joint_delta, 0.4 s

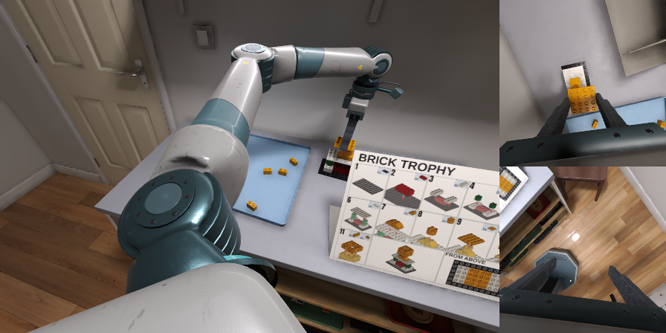R joints 109 59 -89 130 -71 97 -108, 441 -280 246, 0 0 -100, 0 -100 0, 128. L joints 102 61 -103 77 -84 89 145, 638 542 147, -1 -1 -100, -77 -64 1, 63. Torso joints 658. Base. Head 68 41. Camera 87 78 591, 28 70 -66, 93 -38 0

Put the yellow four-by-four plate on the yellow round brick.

R501501501500501500500500 L490470481458506471520490 B500500500
